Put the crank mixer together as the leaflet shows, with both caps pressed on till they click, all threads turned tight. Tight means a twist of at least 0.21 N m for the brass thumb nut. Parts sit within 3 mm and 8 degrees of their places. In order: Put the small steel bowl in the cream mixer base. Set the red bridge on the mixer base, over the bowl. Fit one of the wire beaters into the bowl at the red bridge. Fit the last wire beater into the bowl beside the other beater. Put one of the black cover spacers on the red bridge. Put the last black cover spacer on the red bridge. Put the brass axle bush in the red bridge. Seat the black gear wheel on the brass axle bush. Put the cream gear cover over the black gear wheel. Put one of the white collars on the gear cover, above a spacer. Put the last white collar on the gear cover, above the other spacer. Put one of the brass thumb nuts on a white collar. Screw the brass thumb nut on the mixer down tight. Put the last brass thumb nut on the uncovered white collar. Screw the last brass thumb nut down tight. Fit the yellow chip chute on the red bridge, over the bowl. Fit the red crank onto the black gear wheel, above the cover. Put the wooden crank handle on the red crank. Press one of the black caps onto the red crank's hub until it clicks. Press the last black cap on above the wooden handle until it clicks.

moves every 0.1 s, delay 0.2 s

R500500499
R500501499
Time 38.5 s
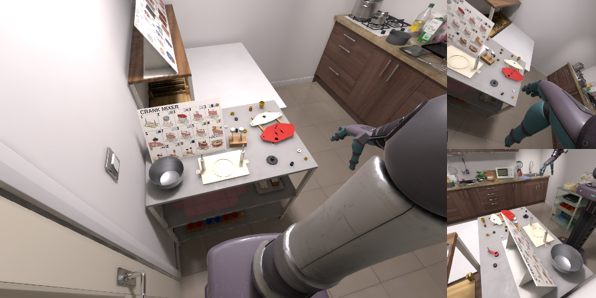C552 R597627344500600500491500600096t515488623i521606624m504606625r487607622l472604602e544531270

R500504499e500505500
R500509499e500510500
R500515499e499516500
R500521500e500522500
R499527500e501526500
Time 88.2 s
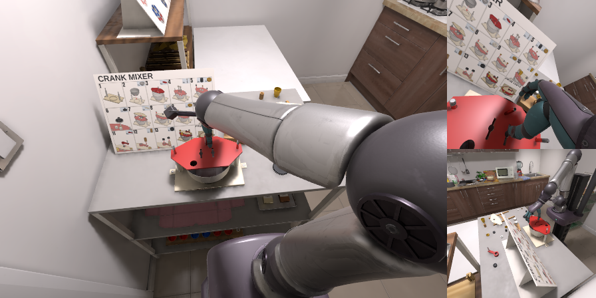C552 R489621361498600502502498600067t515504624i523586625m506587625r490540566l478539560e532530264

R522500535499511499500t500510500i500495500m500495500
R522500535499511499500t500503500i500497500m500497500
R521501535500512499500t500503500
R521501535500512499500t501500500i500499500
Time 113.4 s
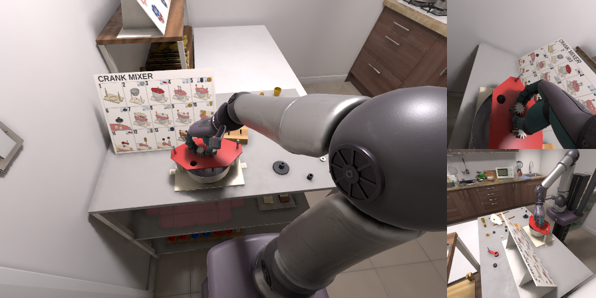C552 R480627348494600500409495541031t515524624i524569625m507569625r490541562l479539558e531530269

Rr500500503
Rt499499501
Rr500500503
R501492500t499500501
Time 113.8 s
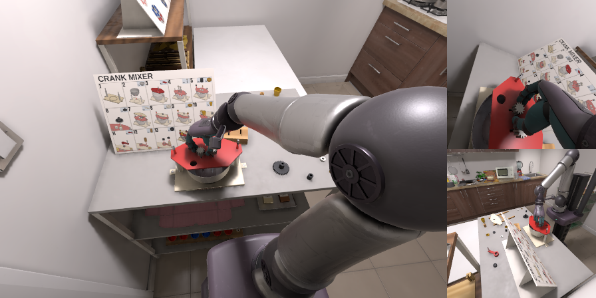C552 R480627348494600500409495541031t515523624i524569625m507569625r490541565l479539560e531530269

R501483500t499501500i500499500m500499500r500500501
R502471505t500505499r500500499
R505464511500501500500t501510498i500496500m500496500r500500497l500500497
R511464523500502499500t501501500i500500501m500500501r500500499l501500500
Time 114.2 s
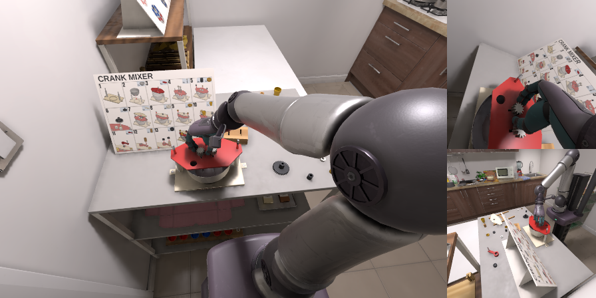C552 R480626348494600500409495541031t514523625i524569625m507569625r490540568l479539560e531530268

R517468535500503499500l500500501
R524483544500503499500i500502500
R530500548500503499500
R536516549500503498500
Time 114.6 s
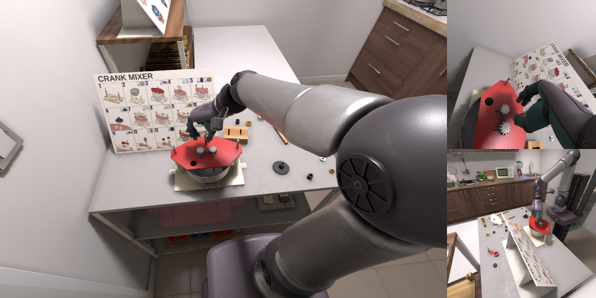C552 R483615354495600500410495543026t515527624i524568626m507568626r490540566l479539559e531530267

R540526549500504498500
R542531548500504498500e496511550
R543532548500504499500
R541533549501504499500
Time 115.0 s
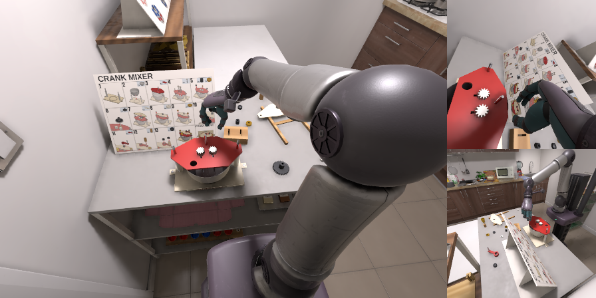C552 R493617369497600500411497546028t515525625i524569625m507569626r490540566l478539560e530532279

R540533550501504499500
R536534552501504499500
R530536554500503498500
R523537555500503499500
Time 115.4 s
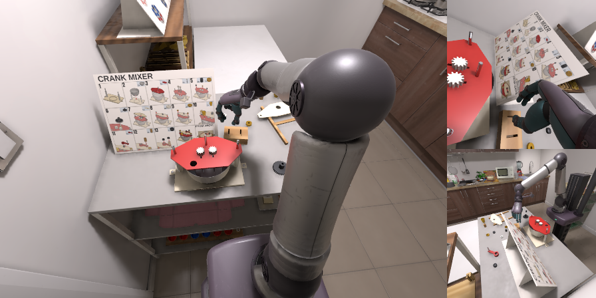C552 R506628384498600500413498549028t515525625i524569625m507569626r490540566l478539560e530536295

R517538555500504499500
R512533548
R508526538501503500500
R505516525
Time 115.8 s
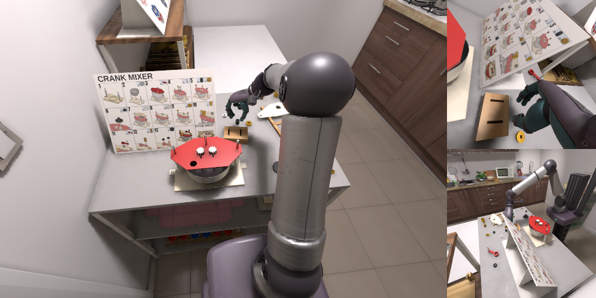C552 R514639401499600499415500552028t515525625i524569625m507569626r490540566l478539560e533546313

R503508513
hold
hold
hold
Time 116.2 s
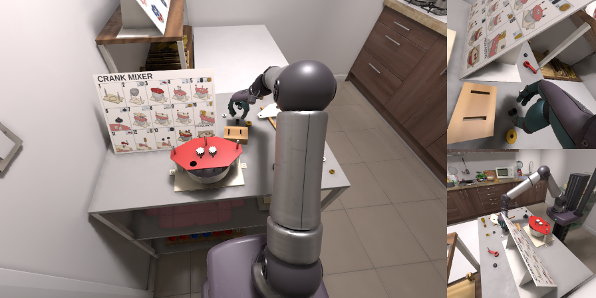C552 R517646411499600499416500554028t515525625i524569625m507569626r490540566l478539560e534553322

R500506500501500499500
R500512500
R500518500
R501520500e498509509
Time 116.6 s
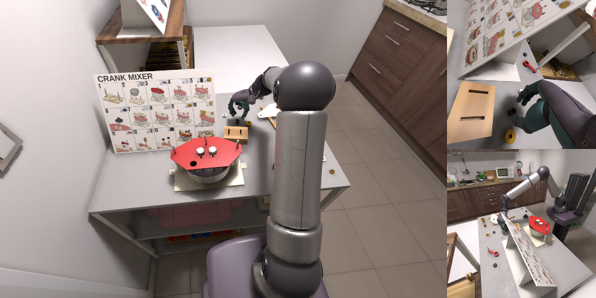C552 R517646412499600500416499555028t515525625i524569625m507569626r490540566l478539560e534553322

R501519500
R501516499
R500510499500499500500
hold
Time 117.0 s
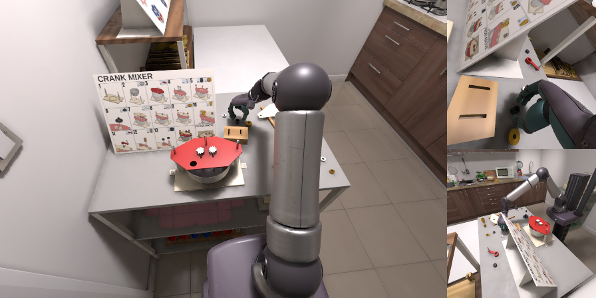C552 R517652412500600500416500554028t515525625i524569625m507569626r490540566l478539560e533555324

hold
hold
hold
Rt500506500i500495500m500494500
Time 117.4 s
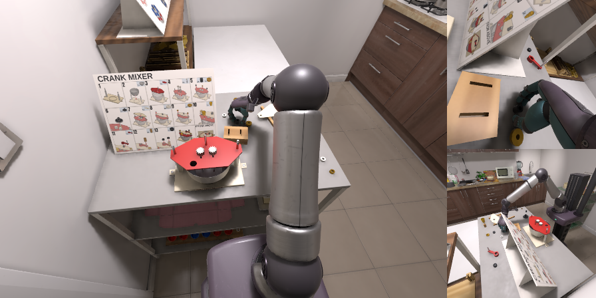C552 R517655412500600500416500554028t515525625i524569625m507569626r490540566l478539560e534557325

hold
Rt500506500i500495500m500494500
Rt500505500i500495500m500494499
Rt500505500i500495500m500494500
Rt500505500i500495500m500494500
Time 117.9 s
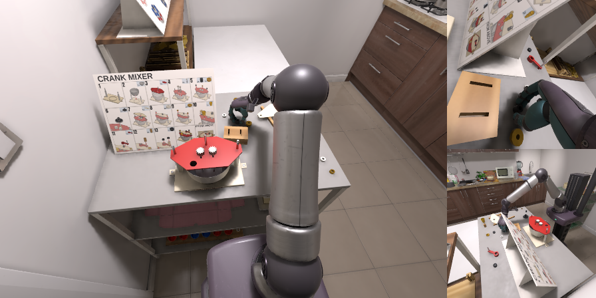C552 R517655412500600500416500554018t515531625i524564625m507563626r490540566l478539560e534557325

Rt500501500i500498500m500499500
Rt500506498i499498499m500498498r500500499l501500499
Rt501510496i499496498m499496497r500500497l501500497
hold
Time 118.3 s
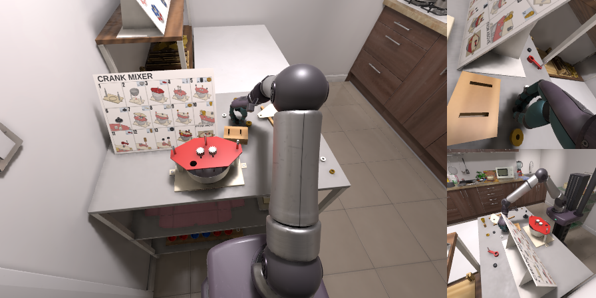C552 R517655412500600500416500554012t515533625i524560626m507559626r490540566l478539560e534557325

Rt500510497i499494498r500500497
Rt500508498r500500497l501500497
Ri499493498r500500497
Rr500500497
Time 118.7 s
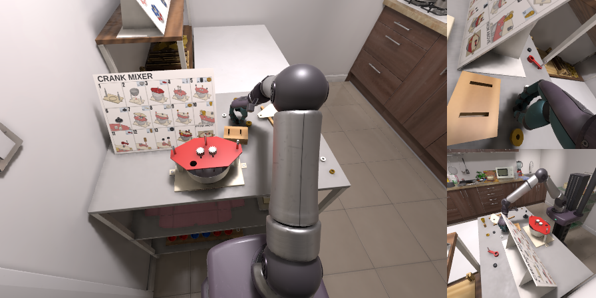C552 R517655412500600500416500554009t516535624i524561625m506557625r490540563l479539557e534557325

Rr500500497l500500498
hold
Rt501509498r500501497l500500498
R500493498
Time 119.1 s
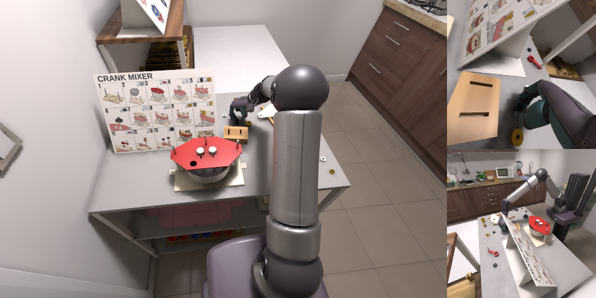C552 R517655412500600500416500554009t515535624i524560625m506557624r491540560l479539554e534557325

R500483495
R497471485r499501499l500501499
R493461471500499500500
R488456458
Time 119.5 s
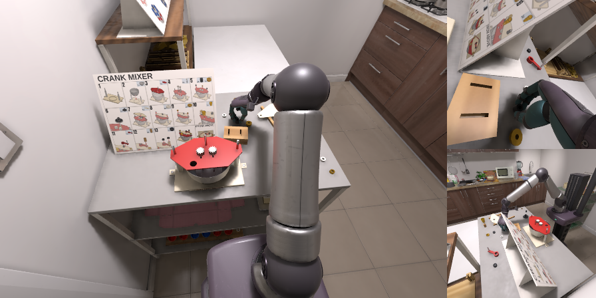C552 R517653411500600500416500554009t515535625i524561625m506557625r491541557l479539552e533556325

R483457448499498501500r500501499l500501499
R477460444499497501500
R471463443499496501500
R465465445
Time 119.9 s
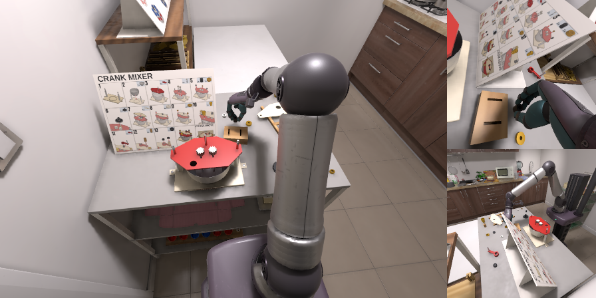C552 R512640399500600500415500553009t515535625i524561625m506557625r490542556l478541551e532546313

R459467448499497500500m501498500r500501499l500501500
R453469451499496500500
R449470455499496501500
R446471457499496501500
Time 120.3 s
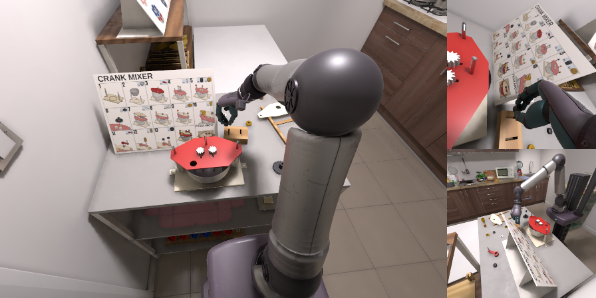C552 R501629383499600500413500550009t515535625i524561625m506557625r490543556l478542551e530537296

R446471458499497501500
R446472457499497501500
R447472455498497501500
R449474454498497501500
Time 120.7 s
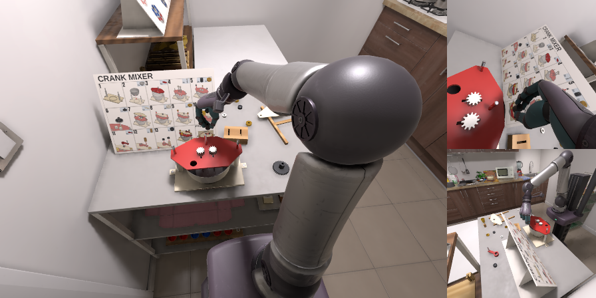C552 R484620370499600499411499546009t515535625i524561625m507558625r490543556l478542551e528533284

R450478452499497501500
R456484455499497501500
R464490462
R476493474500498501500
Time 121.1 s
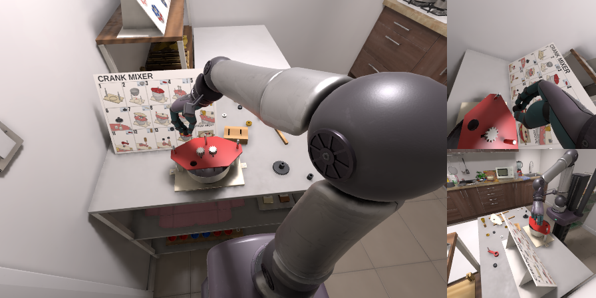C552 R467613357498600498410499544009t515535625i524561625m507558625r490543556l478542551e528531274

R487496485t502509497i498493498
hold
R499499497
hold
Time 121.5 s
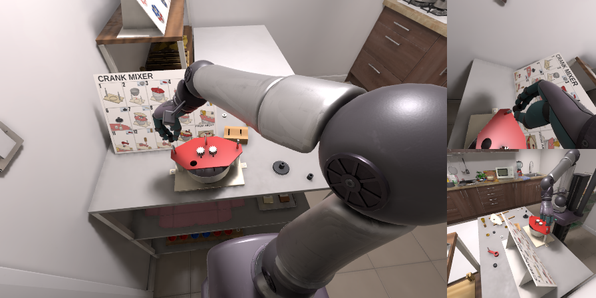C552 R459611349497600497409499542009t515535624i524561626m507558625r490543556l478542551e529530270

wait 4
R502500500
hold
hold
R502499499
hold
hold
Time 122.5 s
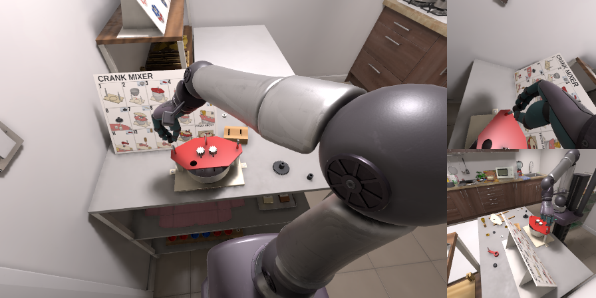C552 R459611348497600497409499542009t516535624i524561626m507557625r490543556l478542551e529530270

R502501499
R502503499501500500500
R502505499
R502506499502500500500
R501506499
R502507498502500500500
